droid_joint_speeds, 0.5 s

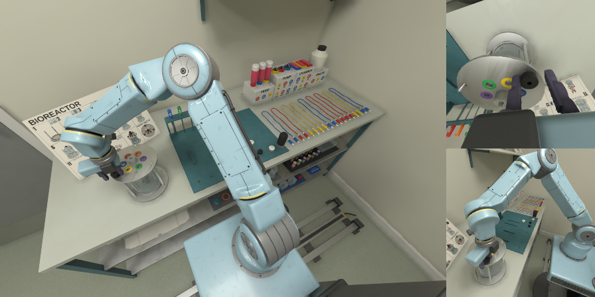R joints -4 43 56 101 -60 69 -124, 450 329 192, 0 0 -100, 1 100 0, 36. Torso joints 528. Base. Camera 8 151 710, 56 -28 -78, -45 -90 0

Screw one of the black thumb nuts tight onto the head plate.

[-0.01, 0.00, 0.00, -0.01, 0.00, 0.01, -0.01, 0.98, 0.000, 0.000, 0.000, 0.000]
